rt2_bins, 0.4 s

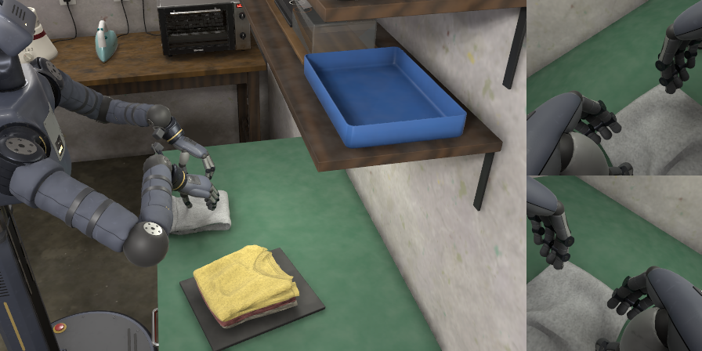R 462 -13 897, -1 25 -97, 99 13 2, 37, tips 15 21 124, 21 73 125, 4 73 125, -12 74 122, -28 76 109. L 470 105 896, -5 -25 -97, -97 25 -1, 37, tips 15 -21 124, 21 -73 125, 4 -73 125, -13 -74 122, -28 -75 109. Base. Camera 387 -1309 1856, 17 81 -56, 98 -22 -2

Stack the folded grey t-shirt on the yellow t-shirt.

0 154 127 126 129 132 126 156 128 128 128 128 128 128 128 128 128 128 128 128 128 128 128 155 126 125 128 131 130 156 128 128 128 128 128 128 128 128 128 128 128 128 128 128 128 128 128 128
